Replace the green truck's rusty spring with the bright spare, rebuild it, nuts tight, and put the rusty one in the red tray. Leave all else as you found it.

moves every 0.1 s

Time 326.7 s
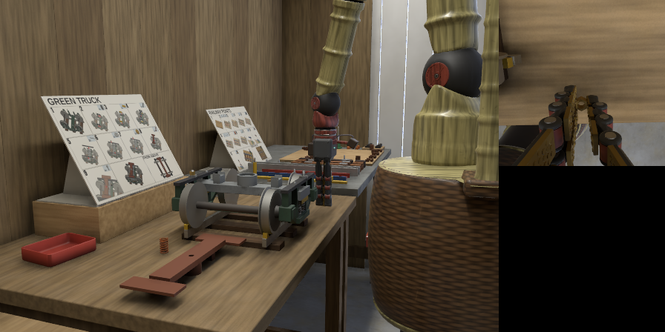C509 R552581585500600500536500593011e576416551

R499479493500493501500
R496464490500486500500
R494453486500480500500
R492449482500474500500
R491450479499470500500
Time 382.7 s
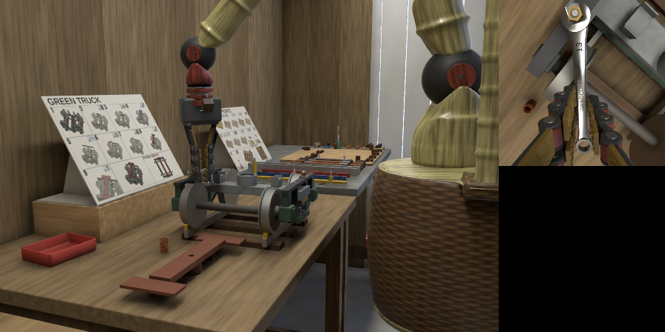C509 R469551528501600503596498530012e546412514

R473498495499531503500
R472498498499531503500
R472498501500531503500
R472498504500532503500
R472498507500532503500
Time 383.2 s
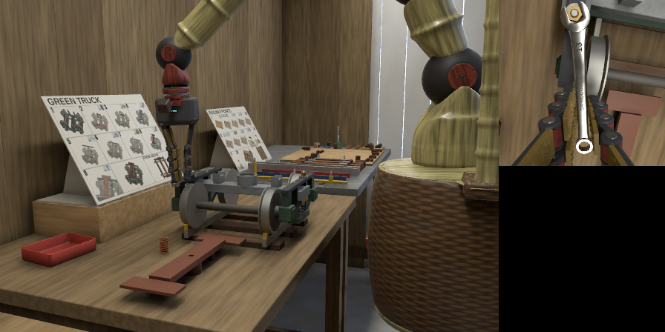C509 R456551527503600502597498478012e537418514

R472498510500532503500
R473498513500532504500
R475498516501533504500
R476498519501532504500
R479498521501531503500
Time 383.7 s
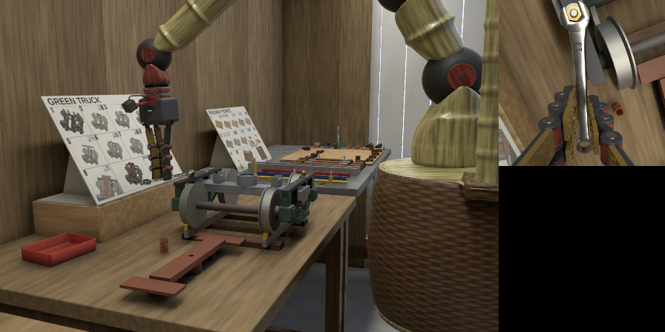C509 R445551533504600500573498432012e529425517

R481497522502530503500
R485497522502528503500
R487497521502526503500
R490497521502524503500
R491497521502523503500
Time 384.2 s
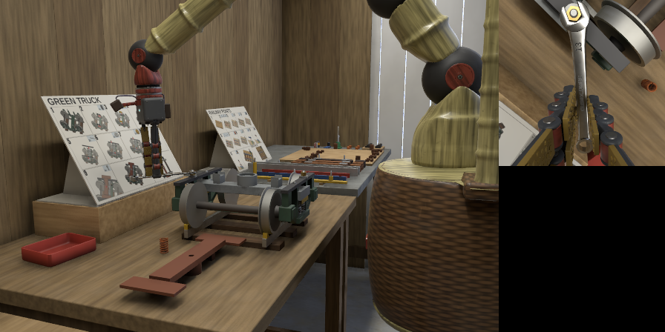C509 R439551541504600499539497408012e525429522

R493497520503521503500
R494497519503520503500
R495497519502518502500
R496497518502517502500
R498497514502512502500
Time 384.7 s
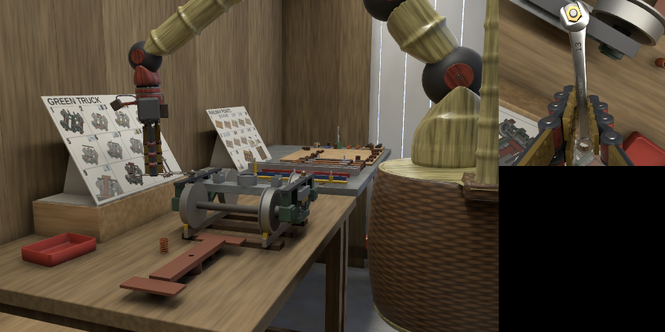C509 R437551547503600498513498401012e524431526

hold
R499497508
hold
hold
R499497505502501502500
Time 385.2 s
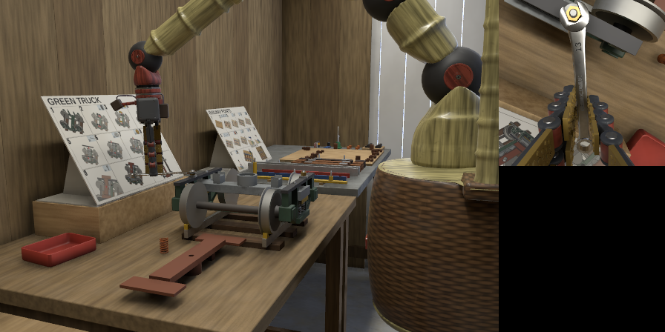C509 R437551548503600498510498401012e524431526

R499497501502497502500
R500497498502494502500
R500497496502492502500
hold
hold
